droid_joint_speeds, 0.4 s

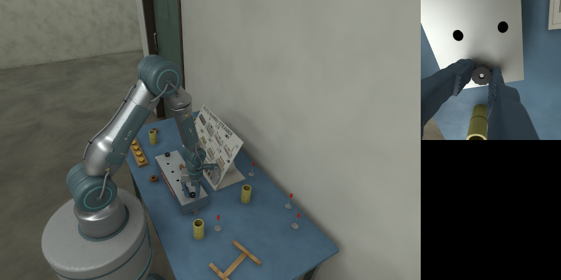R joints -9 37 131 1 11 125, 422 66 89, 1 1 -100, 89 -45 0, 27. Torso joints 271. Base. Camera 87 -681 1009, 39 70 -60, 88 -47 1

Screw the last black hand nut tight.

[0.03, -0.01, 0.05, -0.04, -0.04, 1.47, 1.00, 0.000, 0.000, 0.000, 0.000]
